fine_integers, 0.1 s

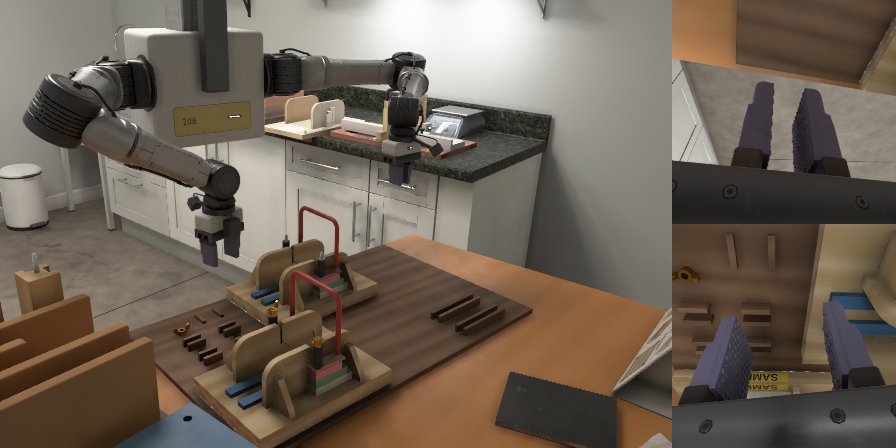R 367 -130 155, 0 1 -100, -30 95 0, 53. L 378 375 251, 0 0 -100, 9 -100 0, 18. Base. Camera 1475 -659 698, -74 56 -36, 60 80 3
36732,-13035,15475,-4763,31001,91,5279,37812,37452,25070,-31345,-1399,-19,1779,0,0,0

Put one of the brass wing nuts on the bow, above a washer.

37680,-18173,13265,-3429,31170,23,5279,37767,37457,25055,-31336,-1399,-2,1779,11,3,-1
